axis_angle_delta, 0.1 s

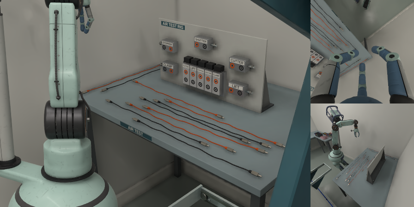R 361 197 407, 0 0 -100, 0 100 0, 43, tips 0 -18 148, 30 18 151, -30 18 151. Base. Camera -848 -707 778, 81 40 -43, 43 -90 -4

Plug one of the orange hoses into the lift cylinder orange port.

position: 0.0 0.0 0.0; gripper: 1.5; thumb: 0.0 3.3 -2.6; index: -1.6 -0.9 -0.5; middle: 1.6 -0.9 -0.5
